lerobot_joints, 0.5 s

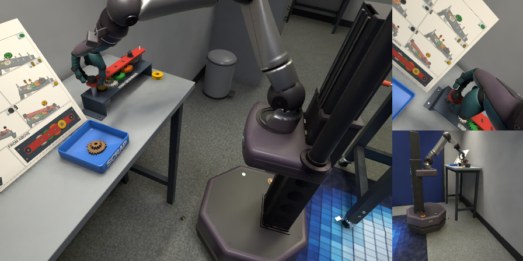R joints 20 38 68 80 -66 62 56, 630 191 935, -2 -1 -100, 100 -1 -2, 33, tips 15 23 124, 24 71 125, 7 71 125, -10 41 66, -22 39 60. Torso joints 491. Base. Camera 229 742 1357, 11 -72 -68, -96 -25 10
{"j1.pos": 20.3, "j2.pos": 38.3, "j3.pos": 68.4, "j4.pos": 80.2, "j5.pos": -65.7, "j6.pos": 61.6, "j7.pos": 56.1, "grip.pos": 34, "thumb_x.pos": 14.7, "thumb_y.pos": 22.9, "thumb_z.pos": 124.1, "index_x.pos": 24.2, "index_y.pos": 70.6, "index_z.pos": 124.9, "middle_x.pos": 6.7, "middle_y.pos": 70.5, "middle_z.pos": 124.9, "ring_x.pos": -9.6, "ring_y.pos": 40.5, "ring_z.pos": 65.8, "little_x.pos": -21.7, "little_y.pos": 39.0, "little_z.pos": 59.9, "t1.pos": 491.5, "forward.pos": 0.0, "left.pos": 0.0, "turn_left.pos": 0.0}

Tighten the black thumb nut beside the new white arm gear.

{"j1.pos": 30.2, "j2.pos": 45.3, "j3.pos": 80.1, "j4.pos": 80.7, "j5.pos": -60.3, "j6.pos": 54.8, "j7.pos": 25.6, "grip.pos": 34, "thumb_x.pos": 14.4, "thumb_y.pos": 22.6, "thumb_z.pos": 124.1, "index_x.pos": 24.1, "index_y.pos": 71.2, "index_z.pos": 125.4, "middle_x.pos": 6.7, "middle_y.pos": 70.4, "middle_z.pos": 124.8, "ring_x.pos": -9.6, "ring_y.pos": 40.6, "ring_z.pos": 65.9, "little_x.pos": -21.5, "little_y.pos": 39.0, "little_z.pos": 60.0, "t1.pos": 491.5, "forward.pos": 0.1, "left.pos": 0.1, "turn_left.pos": 0.0}
